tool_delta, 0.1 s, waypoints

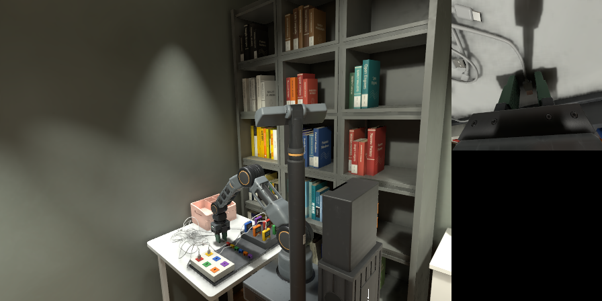R -72 748 1333, 0 100 0, 84 0 54, 30. Base. Camera 762, -1 18 98, 100 6 0

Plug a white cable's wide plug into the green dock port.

R500500502 B500500500
